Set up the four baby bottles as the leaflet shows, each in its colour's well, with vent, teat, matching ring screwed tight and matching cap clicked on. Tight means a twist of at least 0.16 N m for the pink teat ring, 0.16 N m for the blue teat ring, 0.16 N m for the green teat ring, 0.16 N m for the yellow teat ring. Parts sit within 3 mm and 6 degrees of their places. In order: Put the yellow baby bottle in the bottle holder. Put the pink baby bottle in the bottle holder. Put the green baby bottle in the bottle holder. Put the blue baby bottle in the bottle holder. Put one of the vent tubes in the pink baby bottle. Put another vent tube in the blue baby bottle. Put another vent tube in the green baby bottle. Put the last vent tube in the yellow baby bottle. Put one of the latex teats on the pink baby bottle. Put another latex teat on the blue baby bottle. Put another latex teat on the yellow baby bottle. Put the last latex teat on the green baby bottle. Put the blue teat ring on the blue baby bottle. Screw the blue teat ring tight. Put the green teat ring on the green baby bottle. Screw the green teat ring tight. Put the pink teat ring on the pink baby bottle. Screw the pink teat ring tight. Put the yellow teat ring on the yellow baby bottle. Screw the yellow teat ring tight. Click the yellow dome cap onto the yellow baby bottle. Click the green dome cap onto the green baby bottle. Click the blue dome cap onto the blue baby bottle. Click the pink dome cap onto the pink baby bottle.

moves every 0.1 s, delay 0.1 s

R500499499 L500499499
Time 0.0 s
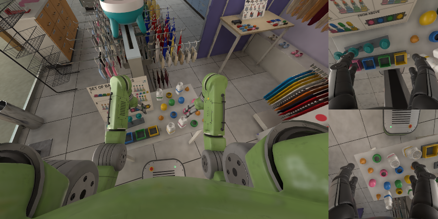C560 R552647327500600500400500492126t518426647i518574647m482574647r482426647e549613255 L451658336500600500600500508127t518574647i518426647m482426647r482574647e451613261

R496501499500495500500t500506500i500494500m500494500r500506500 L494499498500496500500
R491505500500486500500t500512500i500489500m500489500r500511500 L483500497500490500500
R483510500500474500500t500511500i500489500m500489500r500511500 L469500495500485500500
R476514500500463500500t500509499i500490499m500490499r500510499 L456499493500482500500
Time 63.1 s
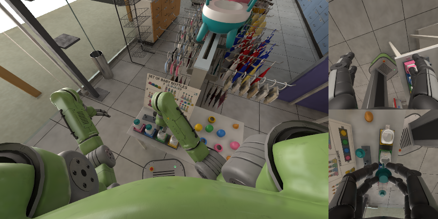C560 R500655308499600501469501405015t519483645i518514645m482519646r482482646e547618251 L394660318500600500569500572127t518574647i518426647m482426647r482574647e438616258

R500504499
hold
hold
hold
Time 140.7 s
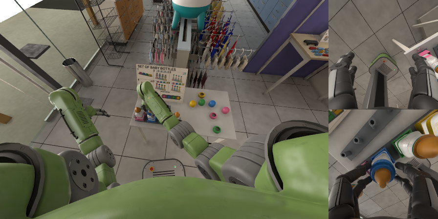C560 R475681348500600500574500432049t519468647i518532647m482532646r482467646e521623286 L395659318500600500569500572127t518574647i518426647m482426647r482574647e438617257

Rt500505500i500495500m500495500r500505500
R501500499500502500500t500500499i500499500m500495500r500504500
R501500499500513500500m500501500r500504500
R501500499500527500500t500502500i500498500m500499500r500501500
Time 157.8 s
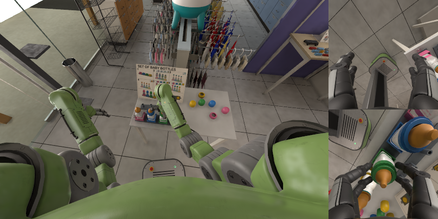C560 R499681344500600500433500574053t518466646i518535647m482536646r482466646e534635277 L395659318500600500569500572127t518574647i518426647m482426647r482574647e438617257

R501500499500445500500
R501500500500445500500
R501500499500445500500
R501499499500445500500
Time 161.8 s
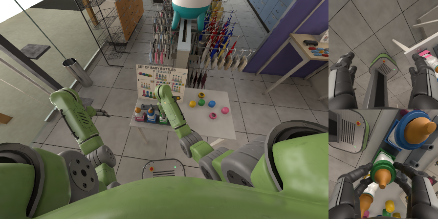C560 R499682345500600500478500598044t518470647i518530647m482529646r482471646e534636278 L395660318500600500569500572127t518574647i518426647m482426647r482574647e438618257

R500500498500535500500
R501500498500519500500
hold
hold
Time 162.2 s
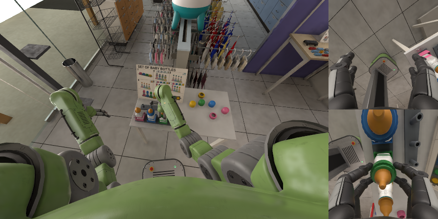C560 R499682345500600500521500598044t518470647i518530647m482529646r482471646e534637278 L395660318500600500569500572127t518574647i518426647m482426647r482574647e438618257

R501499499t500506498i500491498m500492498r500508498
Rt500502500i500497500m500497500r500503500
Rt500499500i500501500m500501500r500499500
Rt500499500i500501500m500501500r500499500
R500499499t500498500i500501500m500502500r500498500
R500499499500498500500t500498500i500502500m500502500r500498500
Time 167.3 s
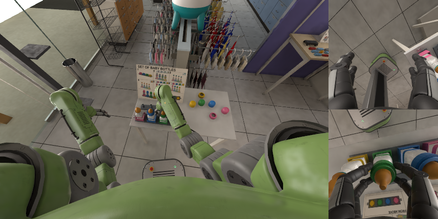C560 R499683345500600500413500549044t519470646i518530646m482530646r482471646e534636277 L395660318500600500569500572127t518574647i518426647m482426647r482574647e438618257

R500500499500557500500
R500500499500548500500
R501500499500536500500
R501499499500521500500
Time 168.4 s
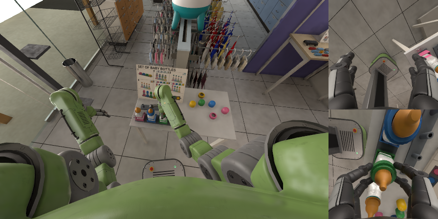C560 R499683345500600500481500598046t518469646i518531647m482532646r482470647e534637278 L395660318500600500569500572127t518574647i518426647m482426647r482574647e438618257

Rt500498500i500502500m500502500r500498500
Rt500497500i500503500m500502500r500498500
Rt500497500i500503500m500503500r500498500
Rm500502500
R501498499t500498500i500502500m500502500r500496500
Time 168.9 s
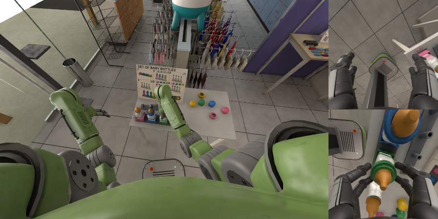C560 R499683345500600500482500598053t518466646i518534647m482535646r482467647e534637278 L395660318500600500569500572127t518574647i518426647m482426647r482574647e438618257

R501490499t500493500i500507500m500507500r500491500
R503479498i500507500
R512470495500498501500
R524466493500495500500
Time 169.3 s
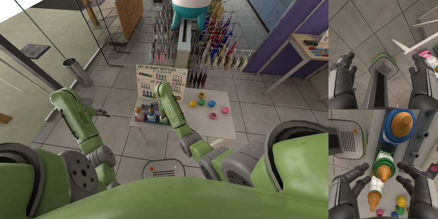C560 R501675344500600500481500598066t518459646i518541647m482541646r482459647e535635277 L395660318500600500569500572127t518574647i518426647m482426647r482574647e438618257

R540472493500492500500
R553481495499489500500r500499500
R559491497499487500500
R561497500499486499500
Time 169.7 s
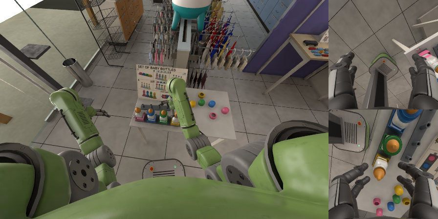C560 R524666342499600500464499593067t518459646i518542646m482542646r482458647e542632273 L394660318500600500569500572127t518574647i518426647m482426647r482574647e438618258

R561499503500486499500
R560500505500486499500
R560501506500486499500
R560500507500486499500
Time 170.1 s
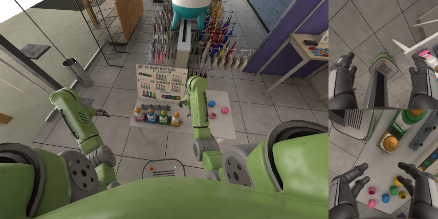C560 R547666344499600500448499585067t518459646i518542646m482542646r482458647e549630272 L394660318500600500569500572127t518574647i518426647m482426647r482574647e438618257

R561500507500486499500
R560502508500486499500
R559505508500486499500
R559508509500485499500
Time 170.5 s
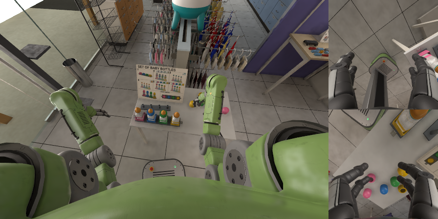C560 R572667348499600500431499573067t518459646i518542646m482542646r482458647e556627277 L394660318500600500569500572127t518574647i518426647m482426647r482574647e438618257

R557515509500485499500
R554522508501486499500
R548531508501487499500
R542539507501488499500
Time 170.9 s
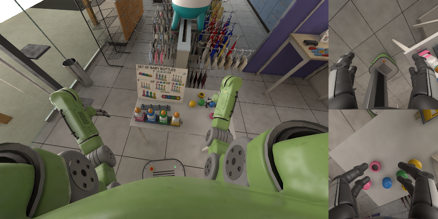C560 R595677352499600499418500557067t518459646i518542646m482542646r482458647e565627283 L394660318500600500569500572127t518574647i518426647m482426647r482574647e438618257

R531544505501490499500
R520544503501492499500
R511539501502494499500
R505531499502495499500
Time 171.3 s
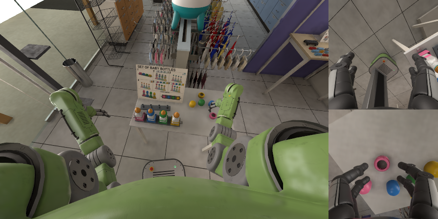C560 R605697354499600499411499545067t518459646i518542646m482542646r482458647e569629286 L394660318500600500569500572127t518574647i518426647m482426647r482574647e438618257

R501520499
R500510499
hold
hold
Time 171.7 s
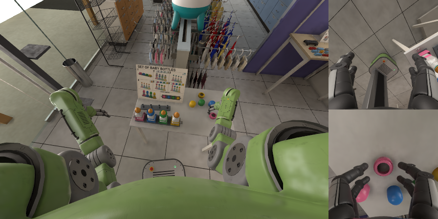C560 R605701354500600500410500544067t518459646i518542646m482542646r482458647e569631286 L394660318500600500569500572127t518574647i518426647m482426647r482574647e438618257

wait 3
R499500500
hold
R499499499
hold
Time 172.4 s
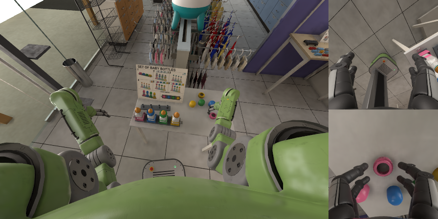C560 R605701354500600500410500544067t518459646i518542646m482542646r482458647e569631286 L394660318500600500569500572127t518574647i518426647m482426647r482574647e438618257

hold
R500505499t500503500i500497500m500497500r500503500e500508501
R500511499t500505500i500495500m500495500r500505500
R500515499i500495500r500505500
R500515500t500505500i500495500m500495500r500505500
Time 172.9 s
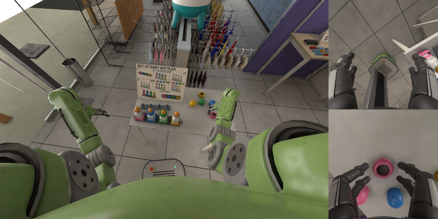C560 R605703354500600500410500544059t518463646i518538647m482538646r482462647e569631286 L394658318500600500569500573127t518574647i518426647m482426647r482574647e438617257

R500514499t500504500i500495500m500495500r500505500
R500510499t500504500i500495500m500495500r500505500
R500505499t500504500i500495500m500495500r500505500
Rt500504500i500495500m500495500r500505500
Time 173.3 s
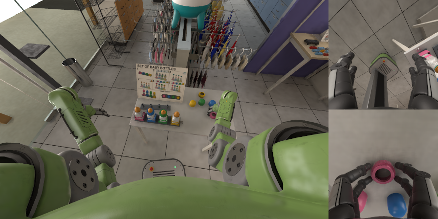C560 R605708354500600500410500544050t518467646i518533647m482533646r482467647e570631287 L394658318500600500569500573127t518574647i518426647m482426647r482574647e438617257

Rt500504500i500495500m500495500r500505500
Rt500501500i500499500m500501500r500500499
Rt500503500i500495499m500495499r500505499
Rt500506499i500490498m500489498r500511498
R500498499500498499500t500509498i500486497m500485497r500515497
R500489499500492499500
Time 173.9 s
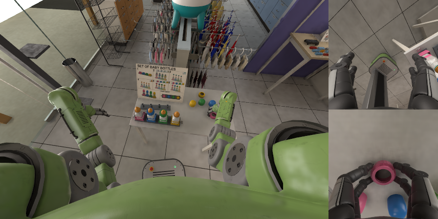C560 R605708354500600500410500543043t518470646i518529647m482530646r482469646e569632286 L394658318500600500569500572127t518574647i518426647m482426647r482574647e438617257

R499477499500484500500
R497463500500473500500
R494453499500464500500i500488497
R488445499499458500500
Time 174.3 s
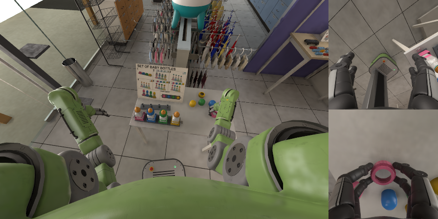C560 R604696354501600501401501514042t519471646i518529647m482530646r482469646e568630285 L394658318500600500569500572127t518574647i518426647m482426647r482574647e438617257

R482443499499454500500
R474444499499452500500
R466449499499453500500
R458456499499453501500
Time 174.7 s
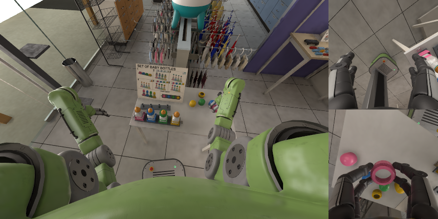C560 R595673354501600501414502449042t519471646i518529646m482530646r482469646e563624283 L394658318500600500569500572127t518574647i518426647m482426647r482574647e438617257

R451463499498453501500
R446472498498453500500
R442479498499452500500
R440485498499452501500
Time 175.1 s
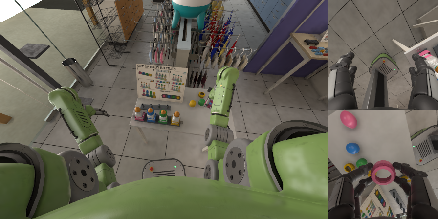C560 R574658353501600501467501405042t519471646i518529646m482530646r482469646e555617280 L394658318500600500569500572127t518574647i518426647m482426647r482574647e438617257

R439490498499453501500
R438495498499453501500
R438498498499453501500
R439499498499453501500e482489500 Le500501501
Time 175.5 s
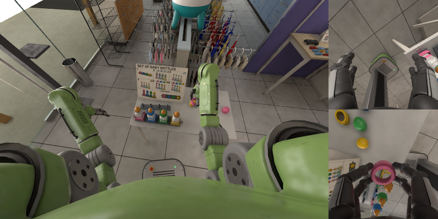C560 R547655353501600500537500407042t519471646i518529646m482530646r482469646e548613279 L394658318500600500569500572127t518574647i518426647m482426647r482574647e438617258

R438499498500453501500
R438499498500453501500
R439500498500453501500
R439500498500453501500
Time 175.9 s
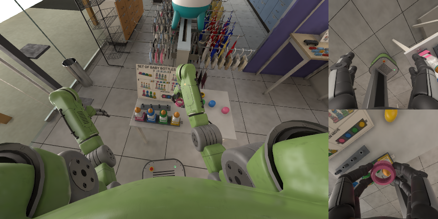C560 R521656352501600500588499453042t519471646i518529646m482530646r482469646e539609280 L394659318500600500569500572127t518574647i518426647m482426647r482574647e438618258

R439500498500453501500
R439500498500453501500
R439499498500453501500
R439499498500453501500
